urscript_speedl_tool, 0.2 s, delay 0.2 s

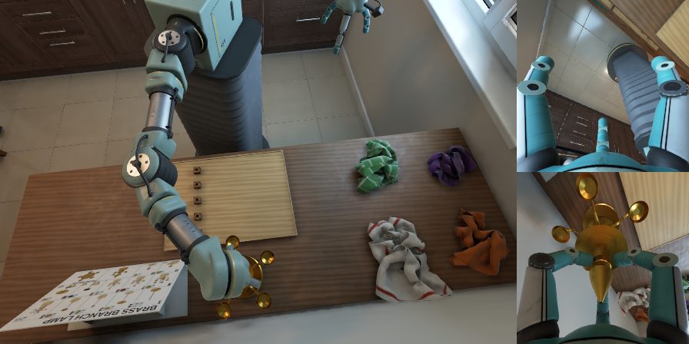R -77 717 12, -1 100 2, 77 -1 63, 33, tips 0 -24 132, 21 13 132, -21 12 133. L 265 584 752, 0 100 0, -34 0 -94, 142, tips 0 82 147, 71 -41 147, -71 -41 147. Base. Camera 1010, -2 92 39, 100 2 0

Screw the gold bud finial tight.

speedl(in_tool([0.005, 0.001, 0.000, 0.02, 0.00, -2.07]), a=5) # right
rq_move(196) # right
set_thumb([0.000, 0.000, 0.000]) # right
set_index([0.000, 0.000, 0.000]) # right
set_middle([0.000, 0.000, 0.000]) # right
speedl(in_tool([0.000, 0.000, 0.000, 0.00, 0.00, 0.00]), a=5) # left
rq_move(0) # left
set_thumb([0.000, 0.000, 0.000]) # left
set_index([0.000, 0.000, 0.000]) # left
set_middle([0.000, 0.000, 0.000]) # left
set_base([0.000, 0.000, 0.00])
